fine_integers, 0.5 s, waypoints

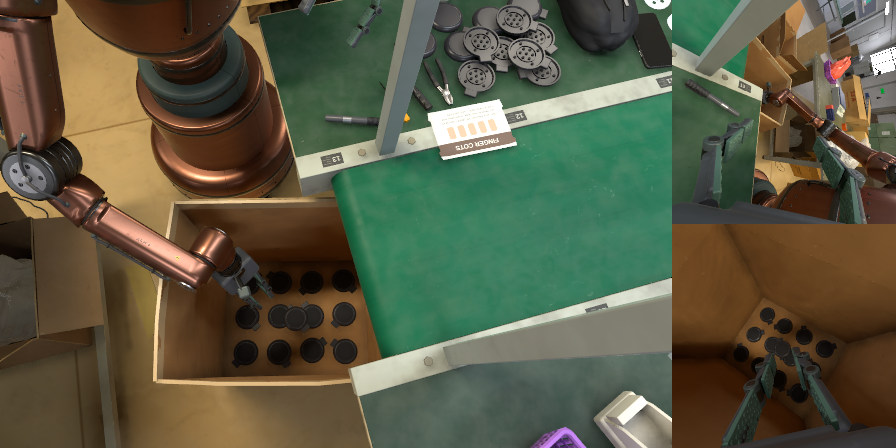R 510 -459 395, 40 -9 -91, -21 -98 0, 30. L 466 -19 953, -14 -82 -56, -64 -36 68, 103. Camera 762 -535 1593, -15 28 -95, 87 50 2
50974,-45945,39549,30121,-3263,6410,3045,46598,-1947,95291,20133,-8197,2441,10282

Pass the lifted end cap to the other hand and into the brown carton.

49624,-45722,44564,30117,-3265,6419,7035,46582,-1934,95318,20124,-8204,2432,10281
